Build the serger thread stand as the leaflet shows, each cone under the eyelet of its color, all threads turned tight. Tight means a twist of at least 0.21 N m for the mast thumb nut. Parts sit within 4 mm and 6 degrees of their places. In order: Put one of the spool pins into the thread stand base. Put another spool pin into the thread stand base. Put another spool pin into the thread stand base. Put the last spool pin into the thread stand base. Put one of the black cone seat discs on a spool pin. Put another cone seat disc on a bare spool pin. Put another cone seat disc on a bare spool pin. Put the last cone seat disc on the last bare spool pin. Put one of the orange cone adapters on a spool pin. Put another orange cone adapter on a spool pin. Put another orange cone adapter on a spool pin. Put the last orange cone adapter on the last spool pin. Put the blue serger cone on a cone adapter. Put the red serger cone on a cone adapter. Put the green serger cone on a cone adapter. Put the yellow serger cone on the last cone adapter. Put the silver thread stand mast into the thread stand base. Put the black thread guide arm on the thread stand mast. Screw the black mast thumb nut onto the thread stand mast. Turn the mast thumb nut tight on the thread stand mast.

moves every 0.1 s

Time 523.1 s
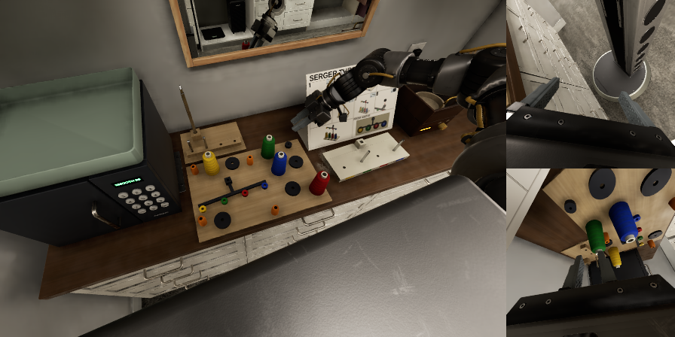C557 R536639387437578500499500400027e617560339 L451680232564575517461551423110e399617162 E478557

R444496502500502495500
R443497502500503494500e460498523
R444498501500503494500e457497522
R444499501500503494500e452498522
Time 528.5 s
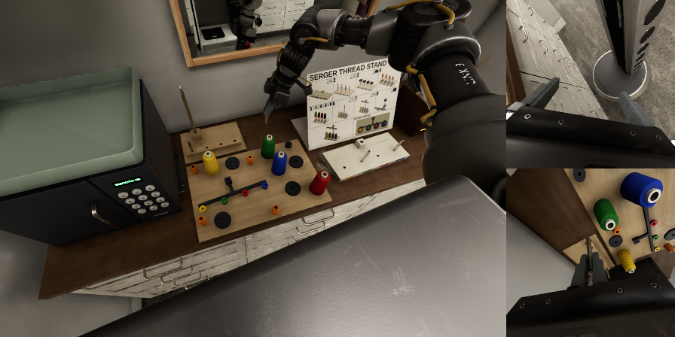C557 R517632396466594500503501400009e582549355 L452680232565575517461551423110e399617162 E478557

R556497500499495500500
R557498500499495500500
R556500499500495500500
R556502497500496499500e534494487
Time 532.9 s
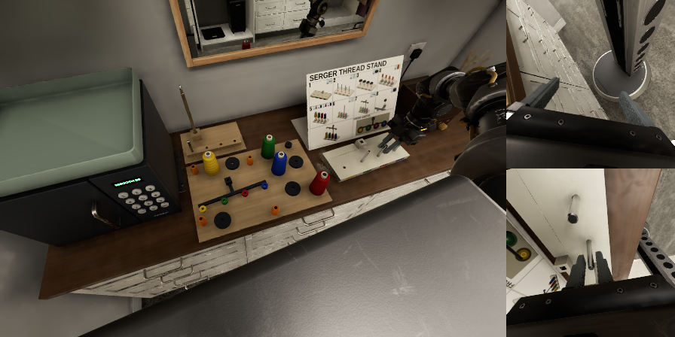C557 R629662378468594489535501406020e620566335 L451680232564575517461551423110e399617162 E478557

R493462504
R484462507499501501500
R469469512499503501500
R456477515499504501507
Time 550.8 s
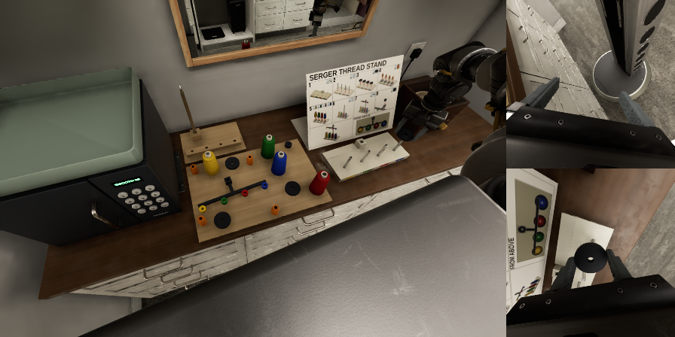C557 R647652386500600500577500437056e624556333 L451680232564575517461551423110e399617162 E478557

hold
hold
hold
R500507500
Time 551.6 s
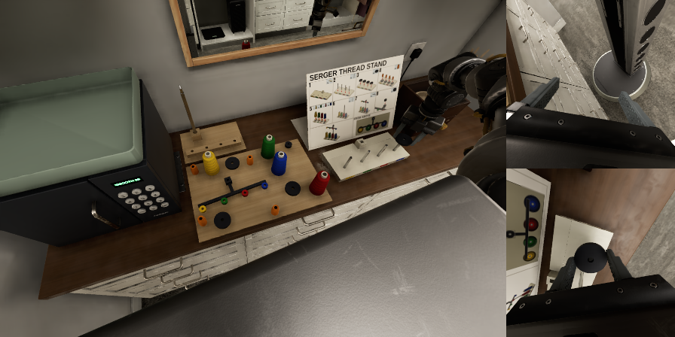C557 R649659386500600500577500437056e623561334 L451680232564575517461551423110e399617162 E478557

R500502500
hold
hold
hold
R500511500
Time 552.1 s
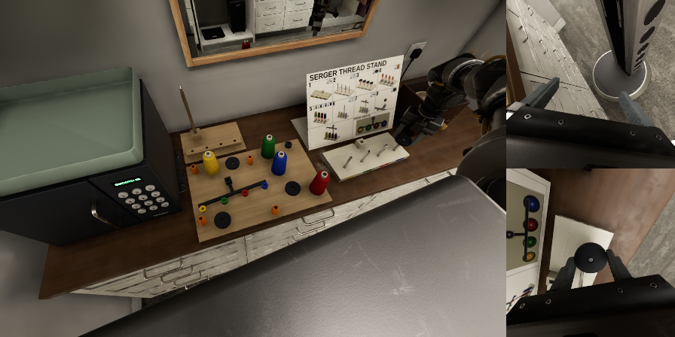C557 R649659386500600500577500437056e622561334 L451680232564575517461551423110e399617162 E478557

R500522500
R499530500
R500531500
R500526500
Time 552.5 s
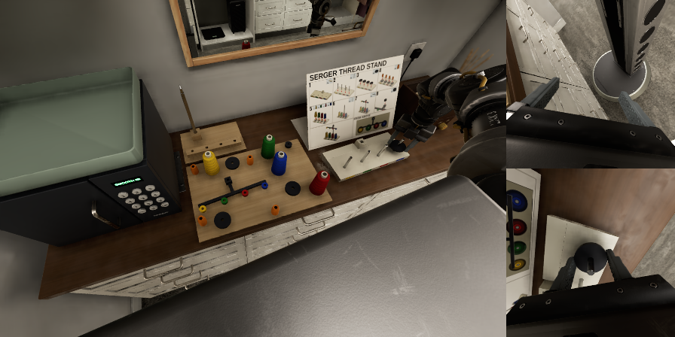C557 R649669386500600500577500437056e617571336 L451680232564575517461551423110e399617162 E478557

R500517500e488522501
R500508500e493512501
hold
hold
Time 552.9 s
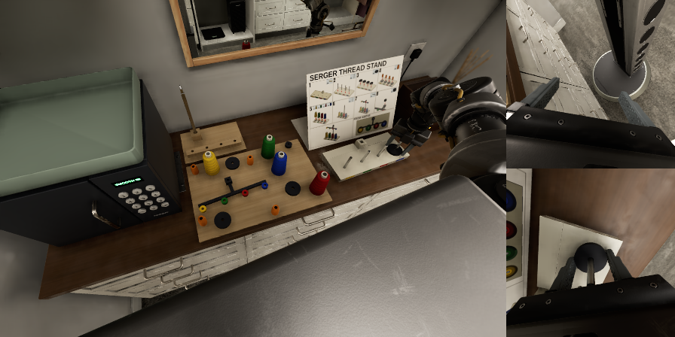C557 R649674386500600500577500437056e614576337 L452680232565575517461551423110e399617162 E478557

hold
R500501501500500500512
hold
hold
hold
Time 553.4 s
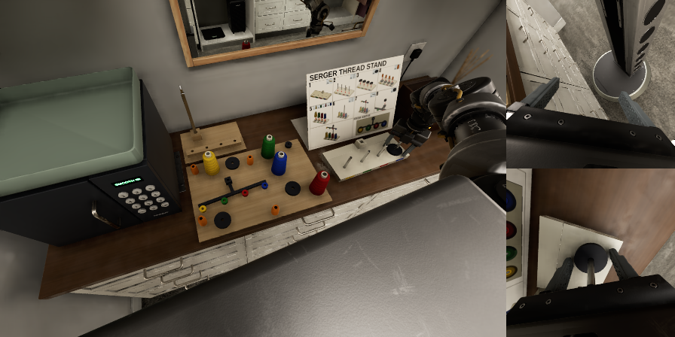C557 R649674386500600500577500437068e614577337 L452680232565575517461551423110e399617162 E478557

R500500500
hold
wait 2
R498483500
R494467499500501501500
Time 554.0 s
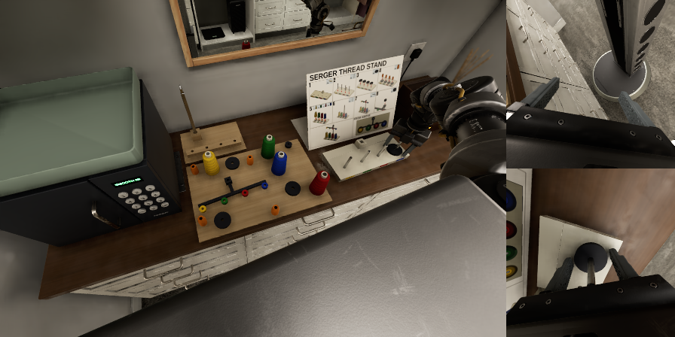C557 R649674386500600500577500437068e616574337 L451680232564575517461551423110e399617162 E478557

R481458496499502501500
R467458493498502501504
R455464492498503502500
R448471491498504502500
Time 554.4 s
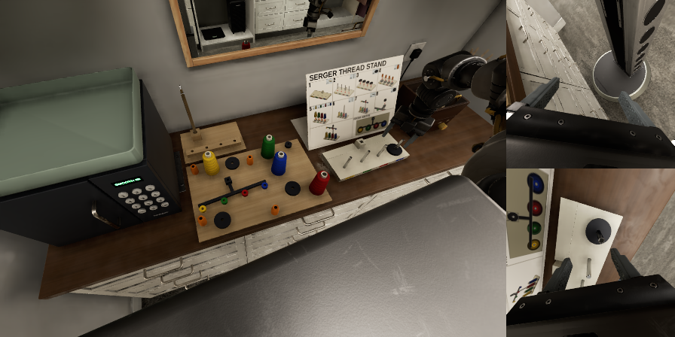C557 R637656384499600499575500434072e627558331 L451680232565575517461551423110e399617162 E478557

R445479490497504502500
R443483489497503502500
R442487487497503502500
R442489486498504502500e498494503
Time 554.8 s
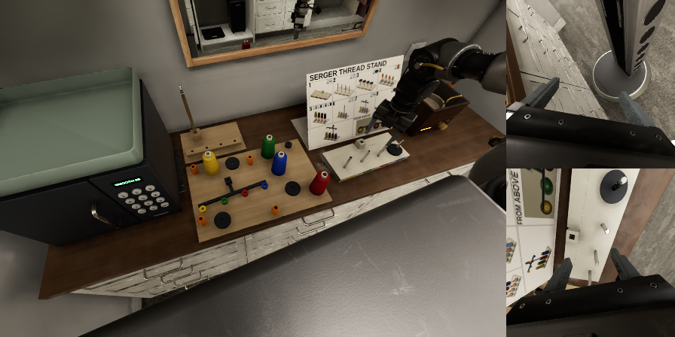C557 R614649380497600496572500431072e630553328 L451680232564575517461551423110e399617162 E478557

R443490485498504502500e495495507
R442491483498504503500e493495508
R443492482497503503500e490497510
R444493480497503503500
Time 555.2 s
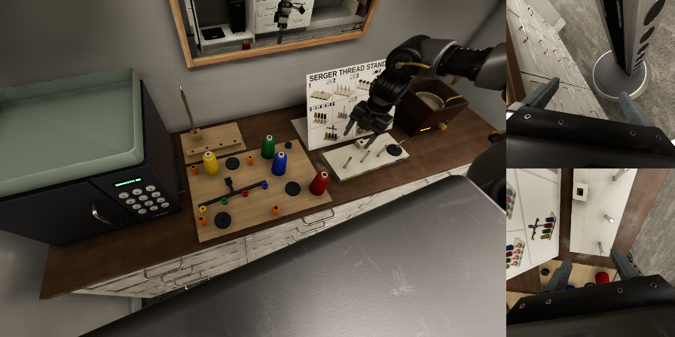C557 R594645374494600495568500427072e627552331 L452680232565575517461551423110e399617162 E478557

R445493478498503502500
R446492476498504502500
R446493473498504502500
R447495471498503502500
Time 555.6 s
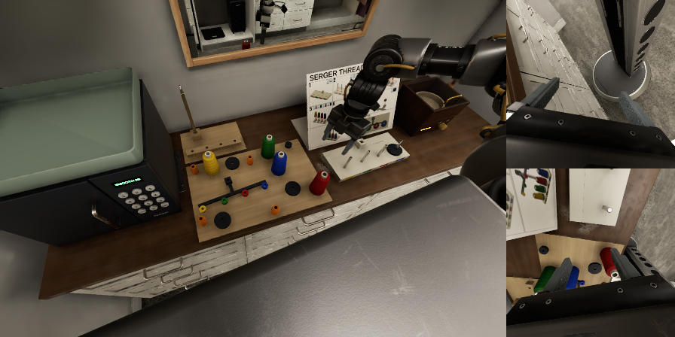C557 R572642365492599493565500424072e622552336 L451680232564575517461551423110e399617162 E478557

R449500469498503502500
R451507468498503502500e476505517
R456518468498503502500e475511516
R461527470498502502500e474518515
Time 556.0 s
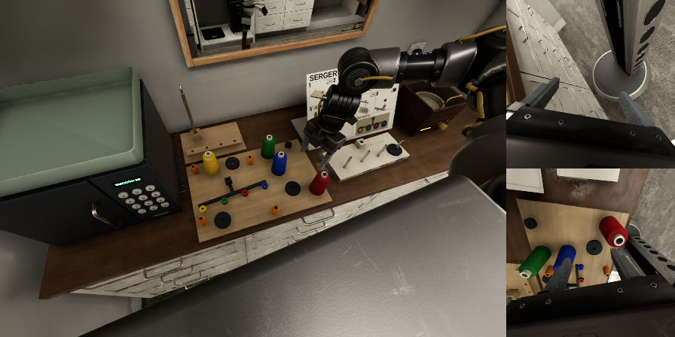C557 R552643353489599492562500421072e612554343 L451680232564575517461551423110e399617162 E478557

R472533477499502502500e480522510
R482532484
R491520492500501501500
hold
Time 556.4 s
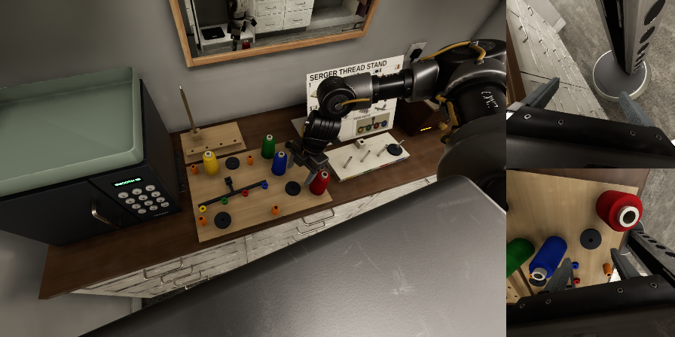C557 R541656344487599491559500420072e605562346 L452680232564575517461551423110e399617162 E478557

hold
hold
hold
R498511498
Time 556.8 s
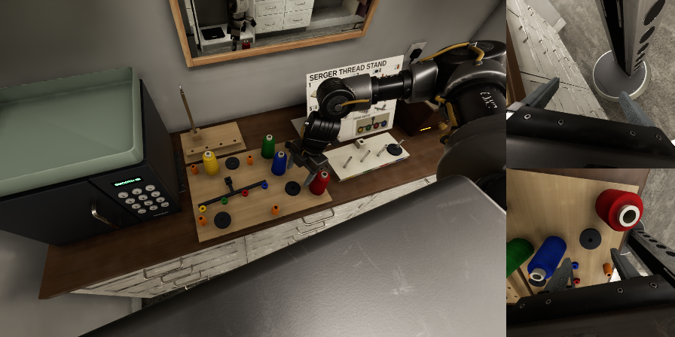C557 R541656344487599491559500419072e605562346 L451680232564575517461551423110e399617162 E478557

R497523497499500500500
R496532496499501501500
R497534497
R498532497
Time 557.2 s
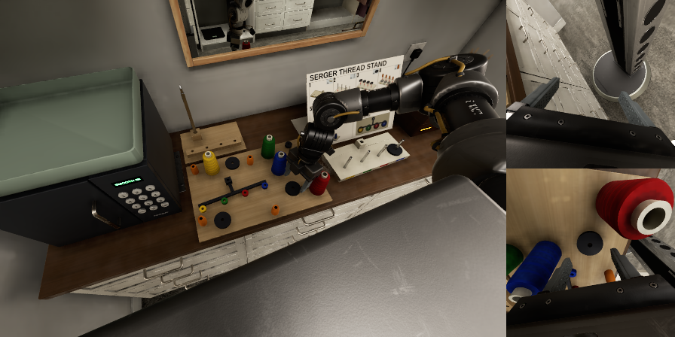C557 R540665343486599490559500419072e603570346 L452680232565575517461551423110e399617162 E478557

R499526499
R499520500
R500515500
R500509500
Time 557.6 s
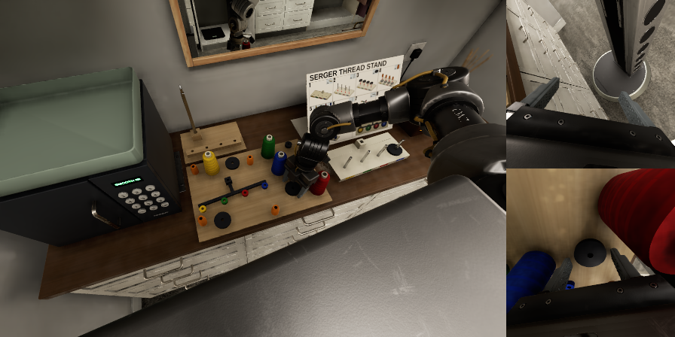C557 R539676342486598490559500419072e601575345 L452680232564575517461551423110e399617162 E478557

hold
hold
R500499499500500500460
R500499499500500500460
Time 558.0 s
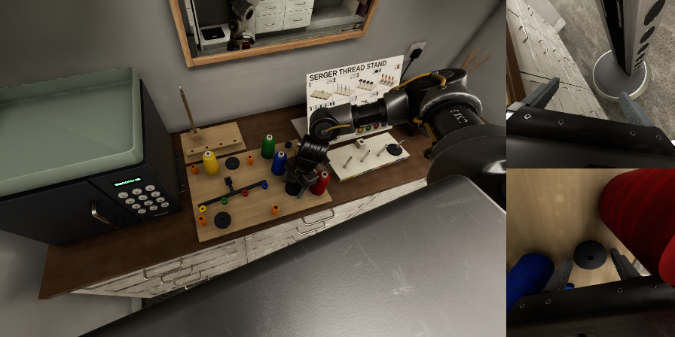C557 R539677342486599490559500419072e601576345 L451680232564575517461551423110e399617162 E478557

R500500500500500500460
R500500500500500500460
R500500500500500500490
R500500500500500500490
R500500500500500500490
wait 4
R500487500e502490502
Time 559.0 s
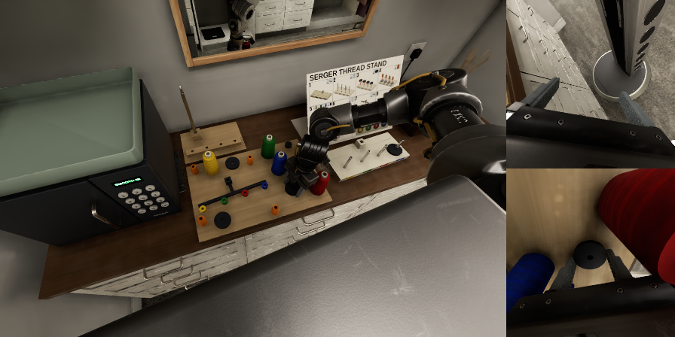C557 R539677342486599490559500419057e601576345 L451680232565575517461551423110e399617162 E478557

R501472501e505481503
R503458503500498500500e509472503
R505451504500497500500
R509449508499497500500
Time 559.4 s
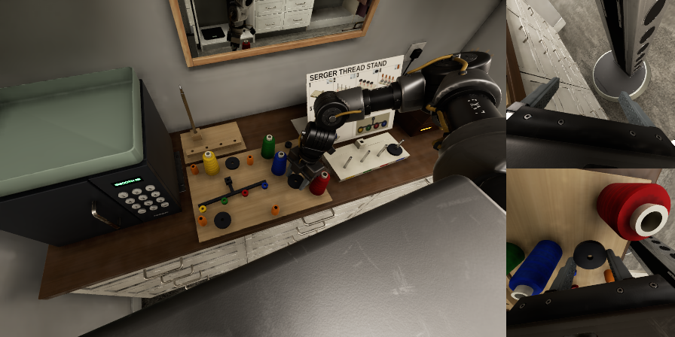C557 R540662343486599490560501420057e605566346 L452680232565575517461551423110e399617162 E478557

R515451513499496500500
R524458519499495499500
R532466525500494499500
R538478529500493500500
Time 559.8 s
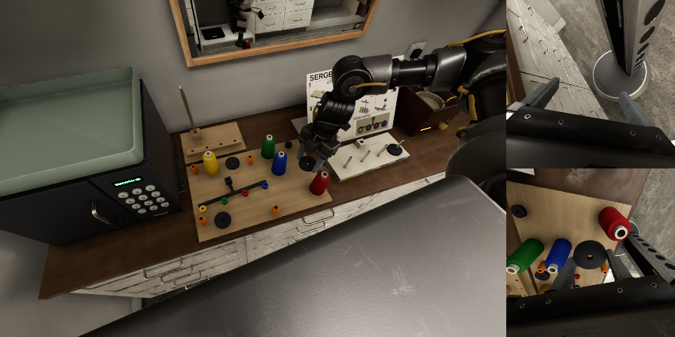C557 R548646349487598489565500424057e613555342 L452680232565575517461551423110e399617162 E478557

R542489531500493500500
R546497530500493500500e518492488
R548501529500493499500
R549503527500492499500
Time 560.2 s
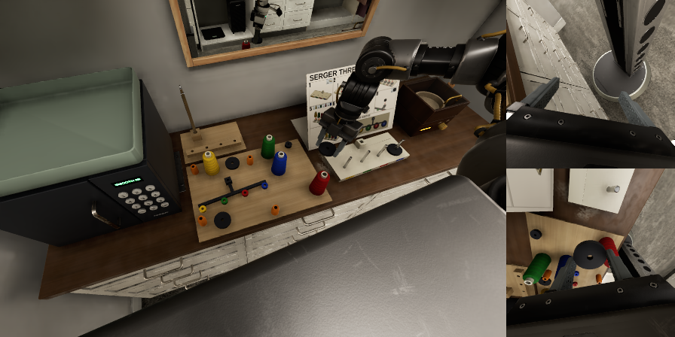C557 R565642361488598487572500431057e620552337 L451680232564575517461551423110e399617162 E478557

R548504525501492500500
R549504522501493500500
R551503520500493499500
R553504517500492499500
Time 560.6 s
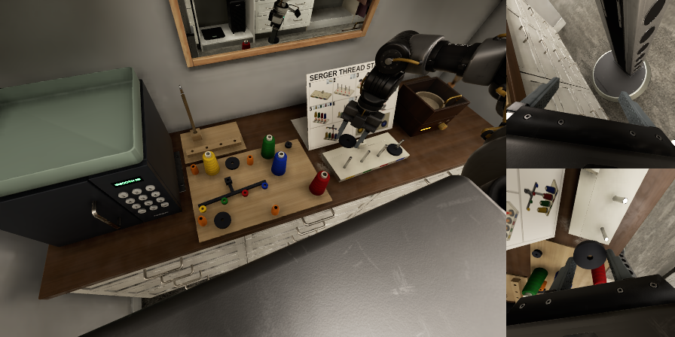C557 R588643372489598486580500440057e624552334 L451680232564575517461551423110e399617162 E478557

R552506514501492500500
R552508511501492500500e504500498
R554510509500492499500e498499501
R553512507500492499500
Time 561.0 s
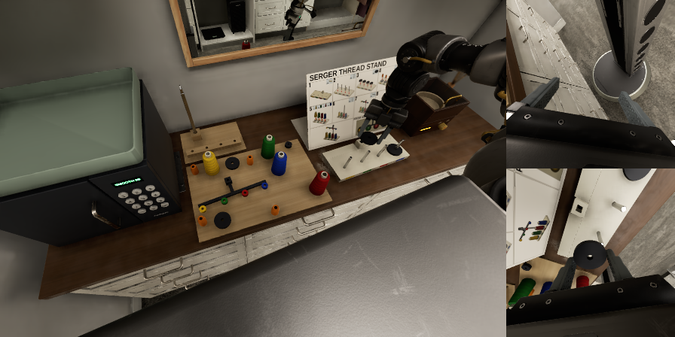C557 R610646377490598485586500449057e625552333 L451680232564575517461551423110e399617162 E478557

R551514504501492499500
R545514502501493499500
R536512500500494499500
R520506500
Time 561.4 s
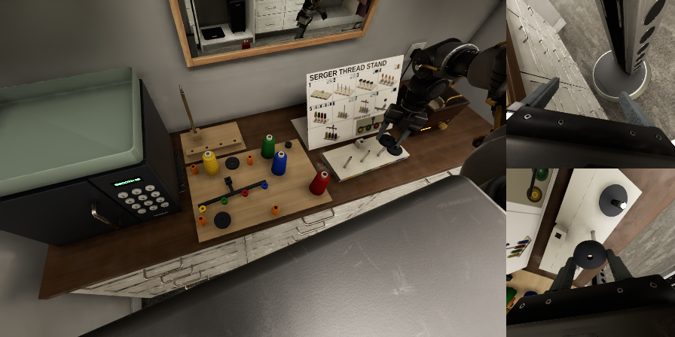C557 R628652378492598484591500458057e623555335 L451680232564575517461551423110e399617162 E478557

hold
hold
R499500499
hold
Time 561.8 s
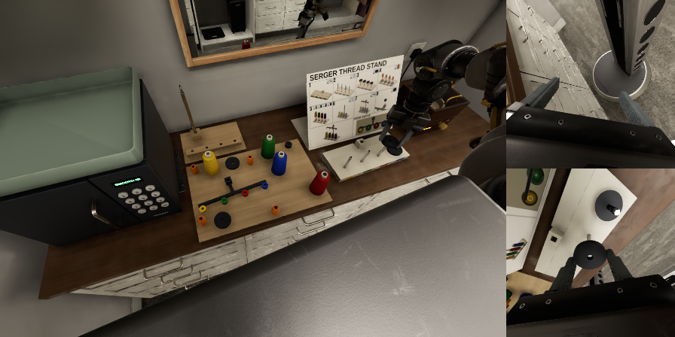C557 R630652378493598484591499459057e623556335 L452680232565575517461551423110e399617162 E478557

R500504499
R499510499
R498514499501500501500
R499513500
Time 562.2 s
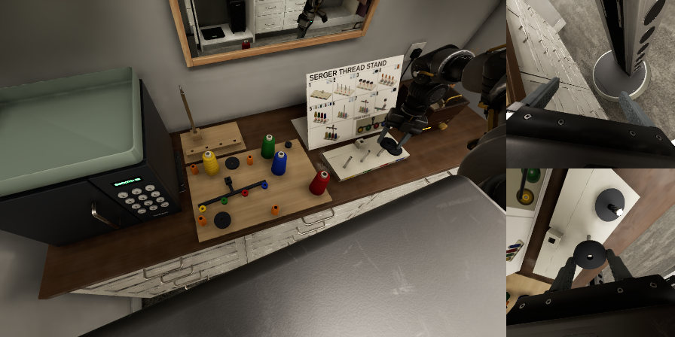C557 R629656378493598484591500459057e622557335 L451680232564575517461551423110e399617162 E478557

R500509500
hold
hold
hold
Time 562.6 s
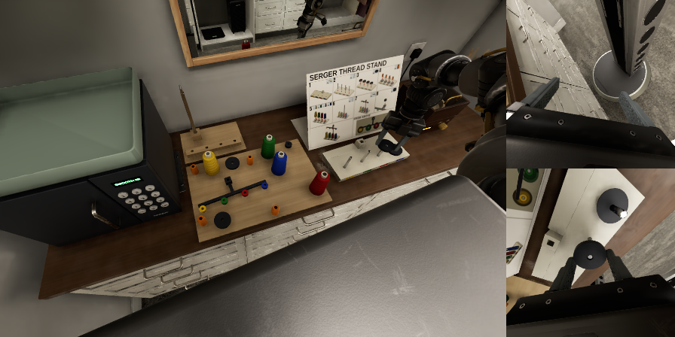C557 R629658378492599485591501459057e622559335 L451680232564575517461551423110e399617162 E478557

R500511500
R500523500
R500531500
R501531501
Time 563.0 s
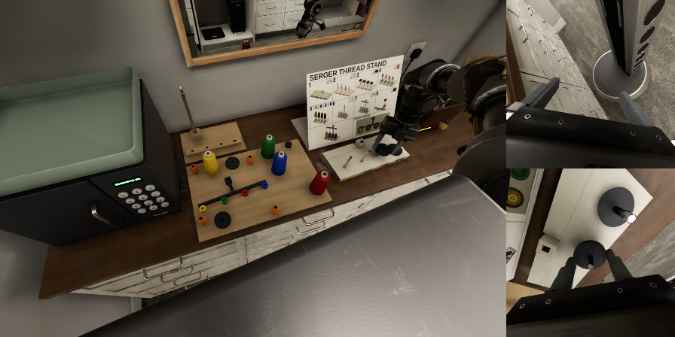C557 R629666378492598484591501459057e619564337 L451680232564575517461551423110e399617162 E478557

R500525500
R500517500
R500508500
hold
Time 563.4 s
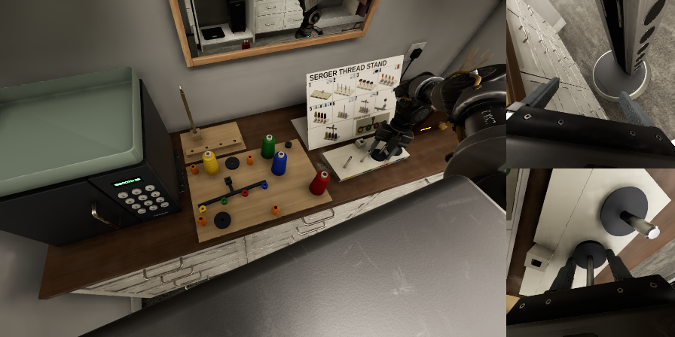C557 R630673378492599485591501459057e615570338 L451680232564575517461551423110e399617162 E478557

R500501499
hold
hold
R500501500500500500511
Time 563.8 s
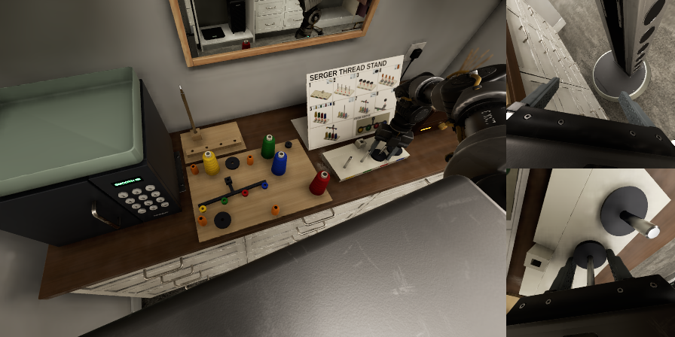C557 R630673378493599485591501459057e615570338 L452680232565575517461551423110e399617162 E478557

hold
hold
hold
hold
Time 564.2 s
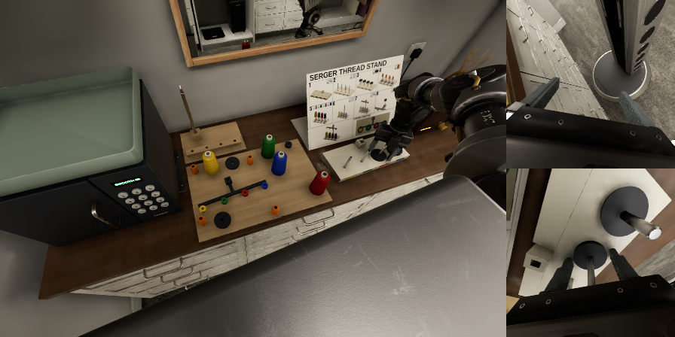C557 R630674378493599485591501459068e615570338 L451680232564575517461551423110e399617162 E478557

hold
hold
R499483500
R495466500
R485455500
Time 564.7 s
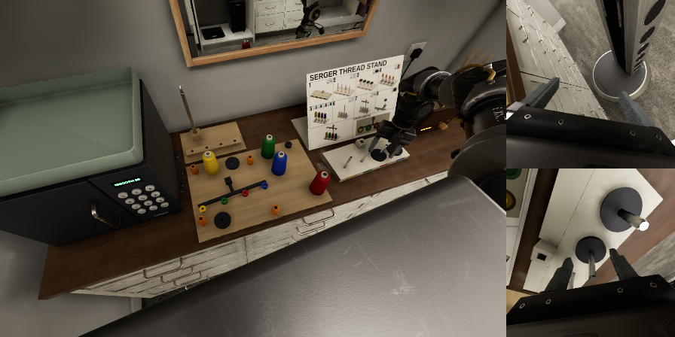C557 R629669378493599485591501459068e619565336 L451680232564575517461551423110e399617162 E478557

R472454499499500500504
R460459500
R452467501
R447476501
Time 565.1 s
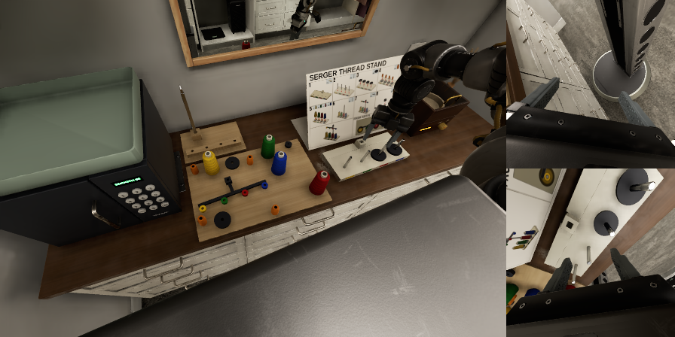C557 R614651378493599485591500459072e624555335 L452680232565575517461551423110e399617162 E478557

R444482500e491488508
R442487499
R441489500
R441491500e478495516
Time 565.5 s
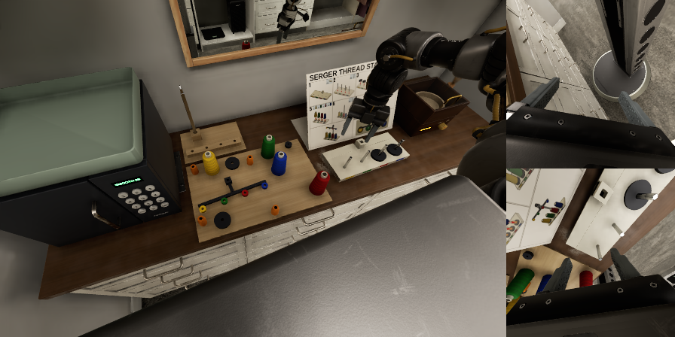C557 R591645378493599484591500459072e619551338 L451680232564575517461551423110e399617162 E478557

R441492500e475493518
R441493499e473494519
R442494498e471497518
R442495498e468499518
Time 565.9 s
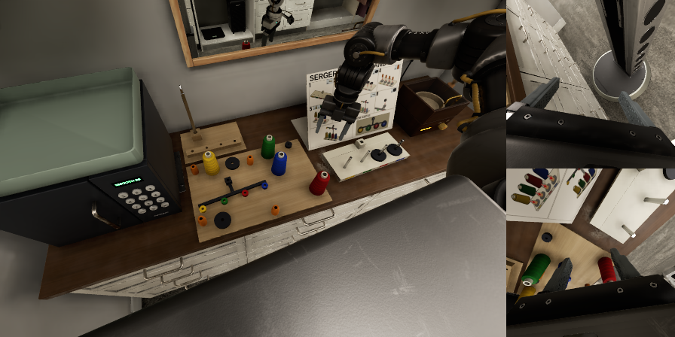C557 R567642378493598484591500459072e608549345 L452680232564575517461551423110e399617162 E478557

R441495498e464499517
R442495498
R441495498e459495516
R440495497e455491515
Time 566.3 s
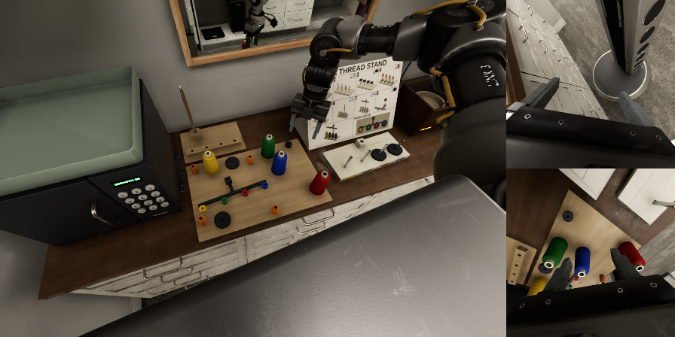C557 R543639377493598484591500459072e592548352 L451680232564575517461551423110e399617162 E478557

R442496496
R442501495
R443507495
R444514495
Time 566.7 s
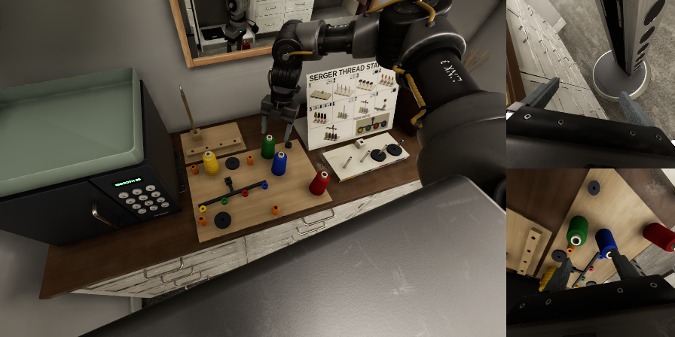C557 R519640375493598484591500459072e572549357 L452680232565575517461551423110e399617162 E478557

R446520495
R449527494
R453531494
R461531495
